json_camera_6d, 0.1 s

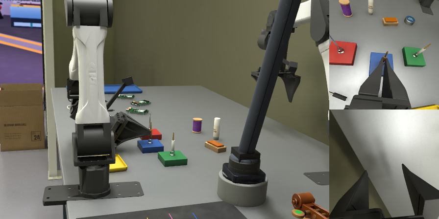R 365 -34 1204, -4 97 24, -98 1 -20, 75. L -50 58 1028, 81 51 28, 18 22 -96, 6. Camera 359, 4 -97 -24
{"right": {"position": [0.365, -0.034, 1.204], "rotation": [0.199, 0.248, -0.948, -0.979, 0.007, -0.203], "gripper": 0.075}, "left": {"position": [-0.050, 0.058, 1.028], "rotation": [0.553, -0.829, -0.086, 0.184, 0.222, -0.957], "gripper": 0.006}}

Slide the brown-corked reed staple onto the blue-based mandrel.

{"right": {"position": [0.365, -0.034, 1.204], "rotation": [0.199, 0.248, -0.948, -0.979, 0.007, -0.203], "gripper": 0.075}, "left": {"position": [-0.050, 0.061, 1.028], "rotation": [0.565, -0.821, -0.083, 0.181, 0.222, -0.958], "gripper": 0.024}}
